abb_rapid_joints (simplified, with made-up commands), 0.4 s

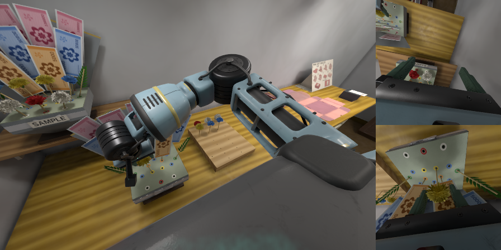R joints 110 8 -107 107 -102 83 -82, 404 -2 241, 35 -14 -93, 0 99 -15, 54. L joints 137 35 -107 53 -68 115 -162, 500 359 570, 0 1 -100, 1 100 1, 110. Torso joints 517. Base. Head -26 41. Camera 87 -36 650, 68 -33 -66, -43 -90 0
T_ROB_R: MoveAbsJ [109.9,8.0,-106.7,106.7,-101.5,83.2,-81.6], v10, fine, tool0;
T_ROB_R: g_MoveTo 54.5;
T_ROB_L: MoveAbsJ [137.5,34.5,-107.0,52.8,-67.9,115.1,-162.3], v10, fine, tool0;
T_ROB_L: g_MoveTo 110.0;
Set_torso [517.2];
Set_base [0.0,0.0,0.0];
Set_head [-25.7,41.3];

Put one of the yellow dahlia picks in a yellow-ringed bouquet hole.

T_ROB_R: MoveAbsJ [107.8,8.0,-108.7,106.8,-104.2,81.8,-80.5], v60, fine, tool0;
T_ROB_R: g_MoveTo 48.7;
T_ROB_L: MoveAbsJ [137.6,34.5,-106.9,52.7,-67.9,115.2,-162.3], v10, fine, tool0;
Set_base [0.1,-0.1,0.0];
